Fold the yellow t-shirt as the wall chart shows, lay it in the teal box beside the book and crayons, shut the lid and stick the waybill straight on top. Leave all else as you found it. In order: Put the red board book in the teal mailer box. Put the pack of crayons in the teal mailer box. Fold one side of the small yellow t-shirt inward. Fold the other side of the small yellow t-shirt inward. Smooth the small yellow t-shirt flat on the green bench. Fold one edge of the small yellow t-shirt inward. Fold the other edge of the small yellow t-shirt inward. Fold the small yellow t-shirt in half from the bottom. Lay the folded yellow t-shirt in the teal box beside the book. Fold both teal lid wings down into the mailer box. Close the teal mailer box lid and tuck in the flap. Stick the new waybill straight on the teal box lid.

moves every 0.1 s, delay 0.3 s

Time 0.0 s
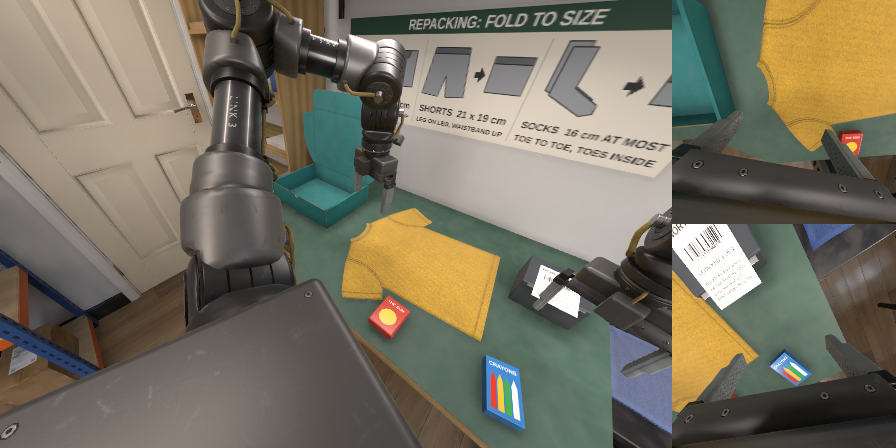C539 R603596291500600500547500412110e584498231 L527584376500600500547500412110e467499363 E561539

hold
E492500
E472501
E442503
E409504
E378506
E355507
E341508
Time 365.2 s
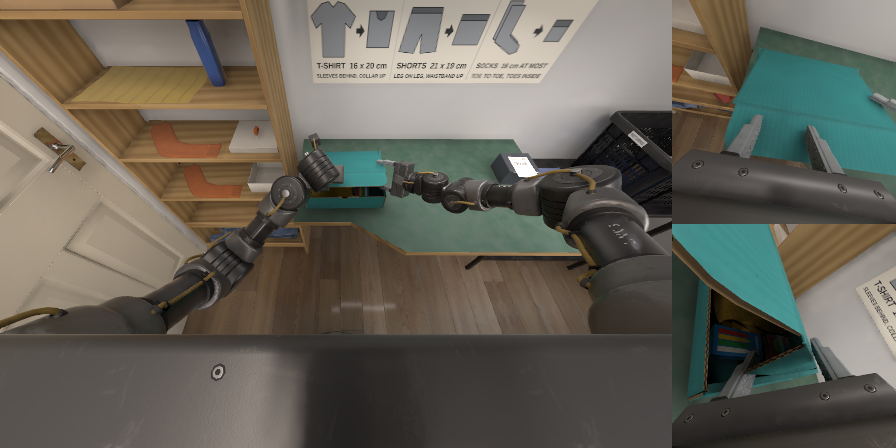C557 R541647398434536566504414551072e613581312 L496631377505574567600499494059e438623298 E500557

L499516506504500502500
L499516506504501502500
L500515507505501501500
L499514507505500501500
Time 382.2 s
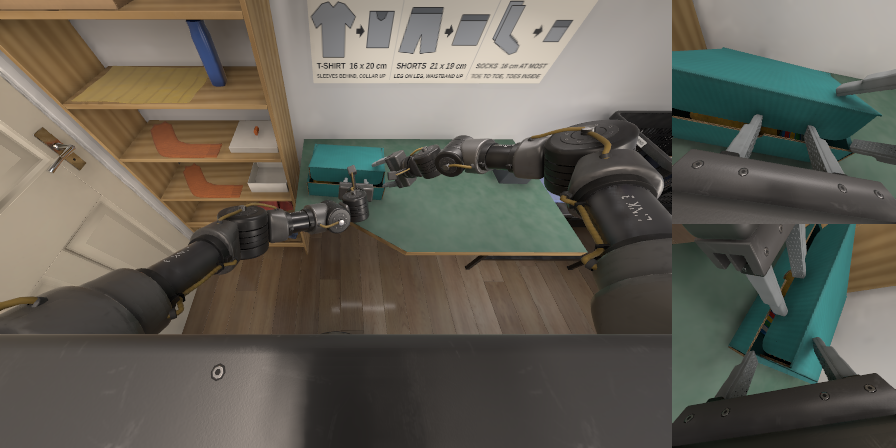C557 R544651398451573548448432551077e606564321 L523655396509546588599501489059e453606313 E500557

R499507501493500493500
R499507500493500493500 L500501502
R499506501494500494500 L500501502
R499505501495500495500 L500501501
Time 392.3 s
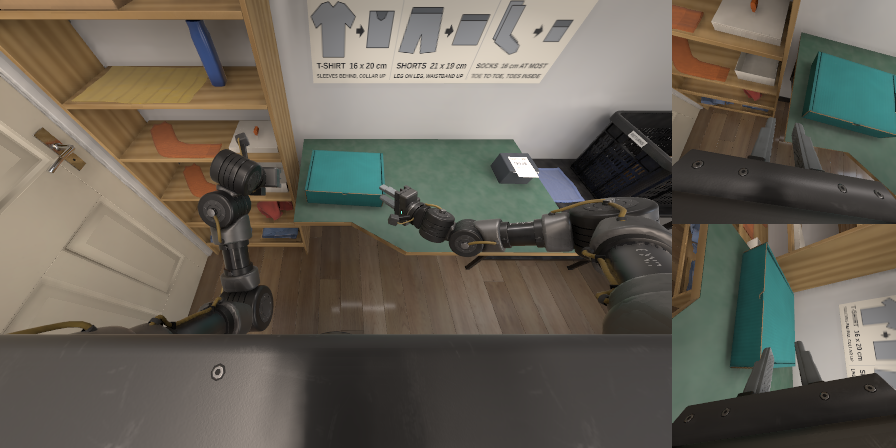C557 R542644372449529581484404525030e626587299 L453623367502577564600500496024e451634279 E500557

hold
hold
R500500499
Le495501499
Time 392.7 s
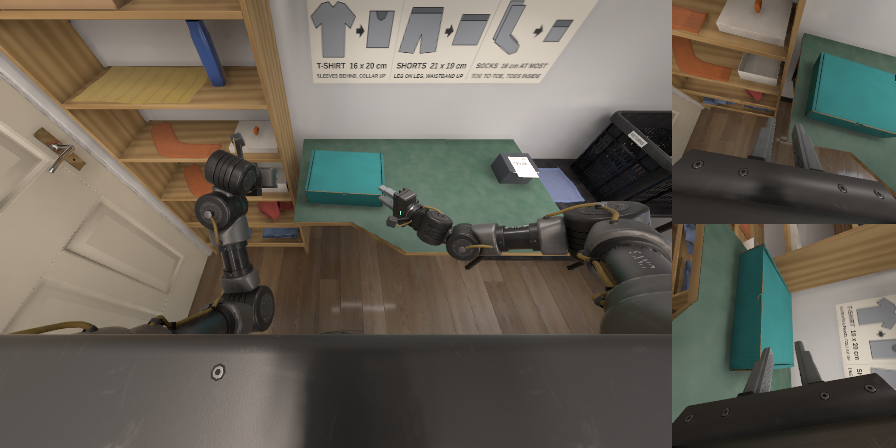C557 R541644372449528582485404523030e626589299 L452623367502577564600501496024e452634278 E500557

hold
Le492502499
L500500500
hold
hold
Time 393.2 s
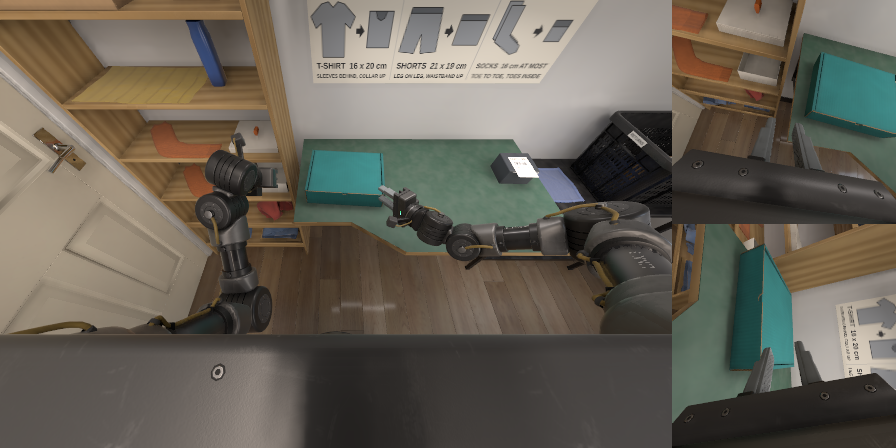C557 R541644372449528582485404523030e626589298 L453623367502577564600501496024e450635278 E500557

B500500498
B500500493
B500500484
B500500475
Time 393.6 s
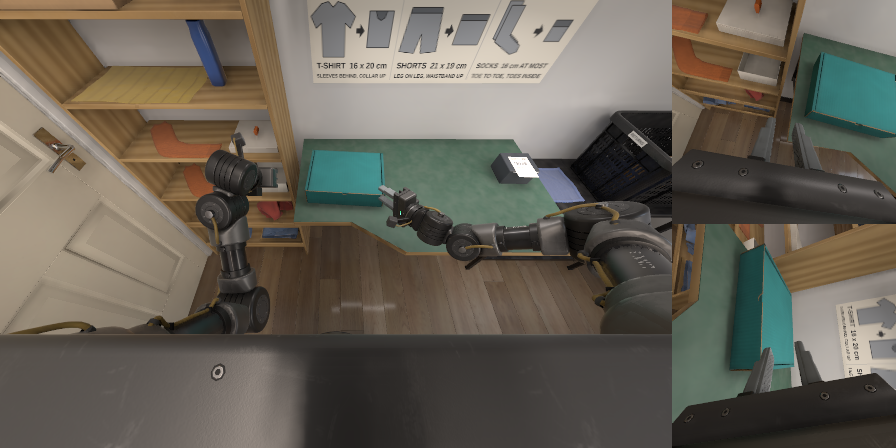C557 R541644372449528582485404523030e626589298 L453623367502577564600501496024e449635278 E500557

R502500500 L502500500 B500500466
B500500457
B500500449
R501500499 L501499500501501500500 B500500442
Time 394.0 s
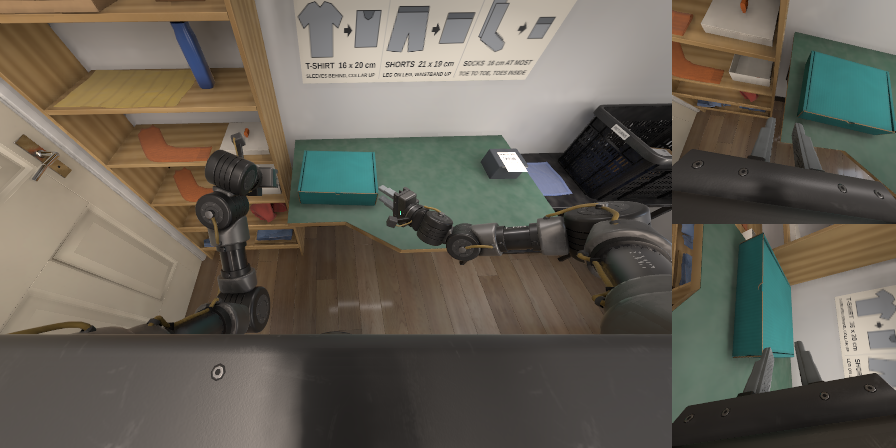C557 R541644372449528582485404523030e625589300 L453623367502577564600501496024e449635277 E500557

B500500437
B500500430
B500500425
B500500420
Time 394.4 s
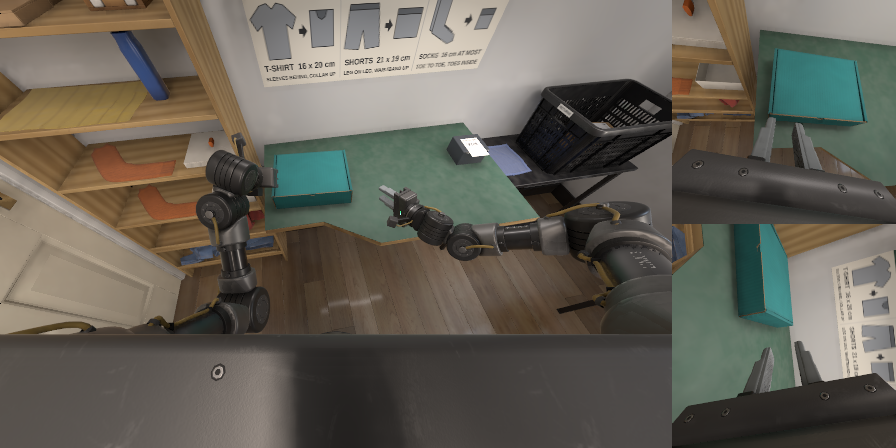C557 R542644372449528582485404523030e624589301 L453623367502577564600501496024e448635277 E500557

R501499500 B500500417
B500500416
B500500415
L500500500 B500500413
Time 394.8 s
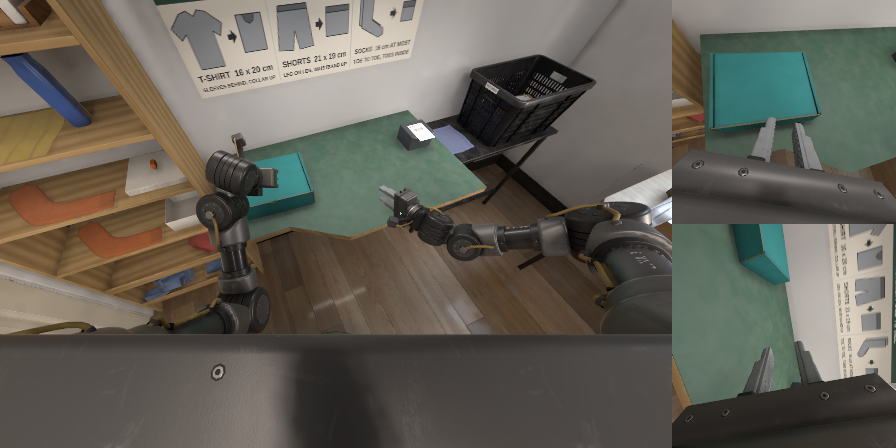C557 R542644371449528582485404523030e624589302 L453623367502577564600501495024e448635276 E500557

R500500499 B500500414
B500500416
B500500418
B500500423
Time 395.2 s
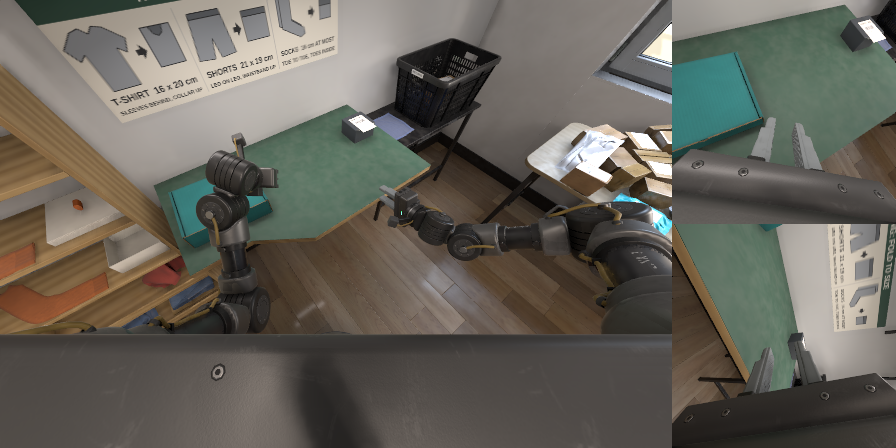C557 R542644372449528582485404523030e624589302 L453623367502577564600501495024e447635276 E500557

B500500426
B500500431
R499500500 B500500438
L499500499 B500500446
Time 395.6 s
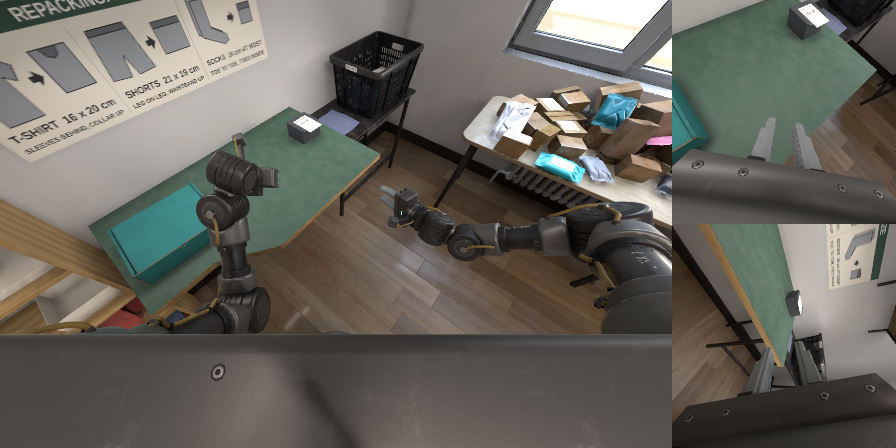C557 R542644371449528582485404523030e624589301 L453623367502577564600501496024e447635276 E500557

B500500454
R498499500 B500500461
B500500469
L499500500 B500500478
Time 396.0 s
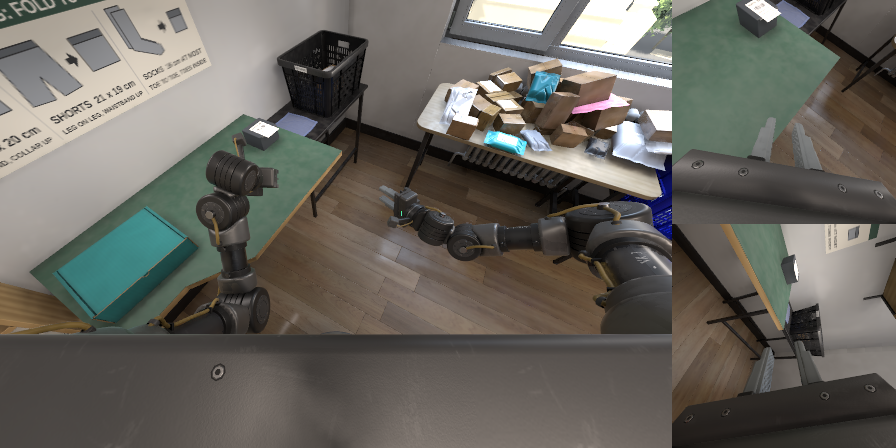C557 R542644372449528582485404523030e624589300 L453623367502576564600501496024e448635277 E500557

R499500501 B500500487
R498500501 L498500500 B502500497
B508500508
B518500520
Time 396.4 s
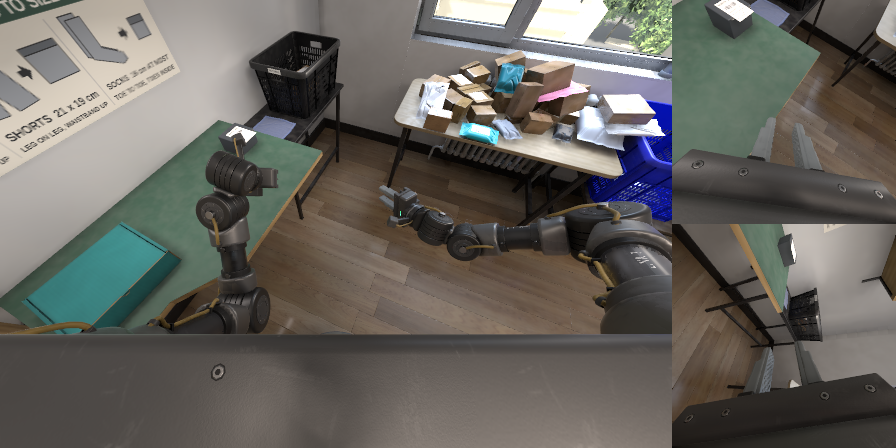C557 R542644372449528582485404523030e625589299 L453623367502576564600501496024e449635278 E500557

B530501532
L498503503499499500500 B541501542
R498502504 B550502550
B558503557
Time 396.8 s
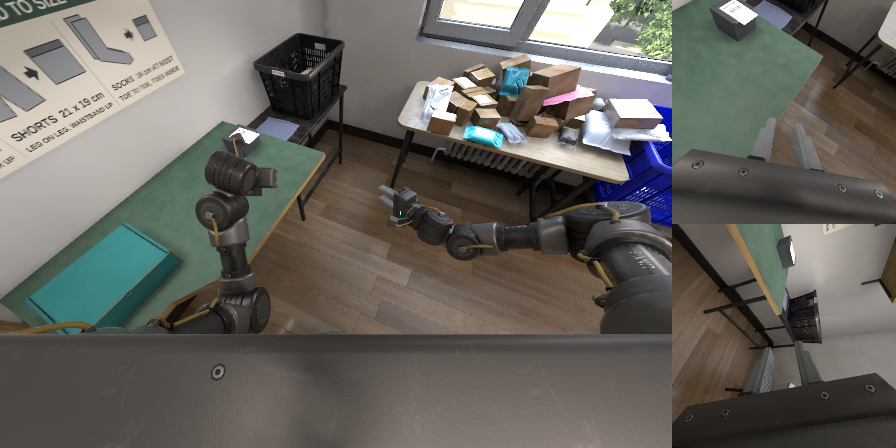C557 R541644372449527582485404523030e626589297 L453622367502576565600501496024e450635278 E500557

L498500501 B563504564
R498500500 B568504568
B570504569
B571504570
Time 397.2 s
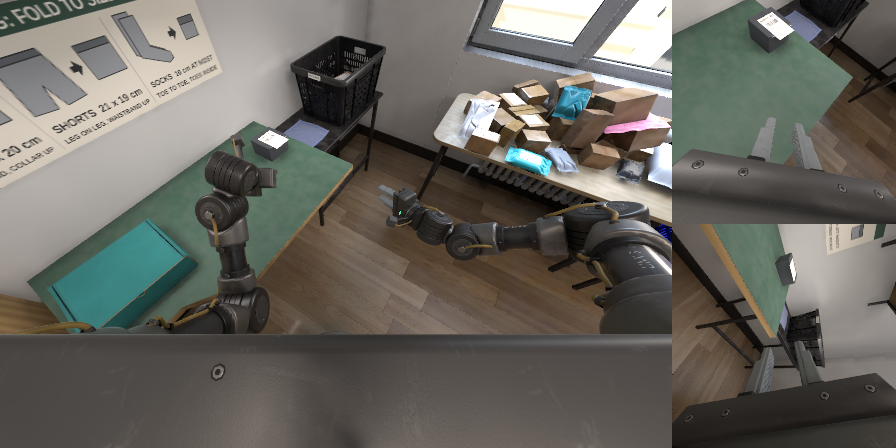C557 R541644372449527582485404523030e627589293 L452623367502577564600501496024e449635276 E500557

B568504568
L499500499 B564504565
B559504559
B552503552
